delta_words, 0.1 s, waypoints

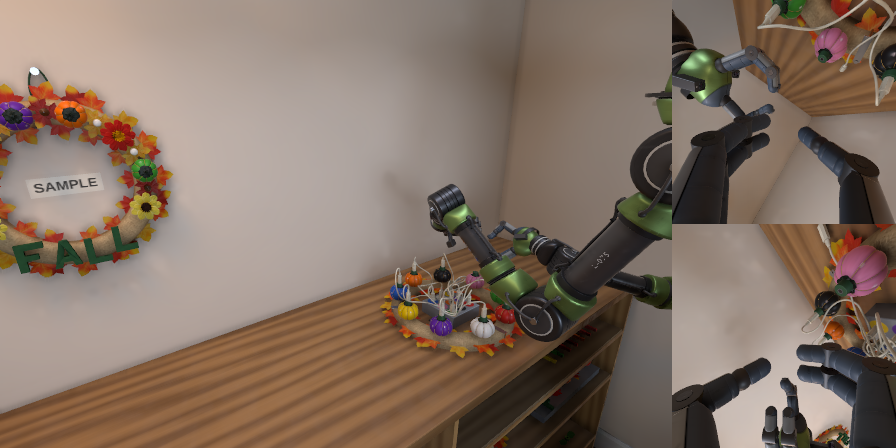R 478 427 1060, -68 29 68, -26 77 -58, 24, tips 0 -21 130, 12 20 131, -12 20 130. L 408 381 1043, 76 47 45, -65 46 61, 30, tips 0 24 145, 12 -23 146, -12 -23 146. Base. Camera 630, -1 31 95, 100 3 0

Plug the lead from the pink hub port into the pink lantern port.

R down 6 away 15 tipnear 3 ccw 2 tipright 5 open 1t500499500i500501500m500501500 L left 15 up 23 near 9 tipaway 0 open 1t500500500i500501500m500500500 B500500500
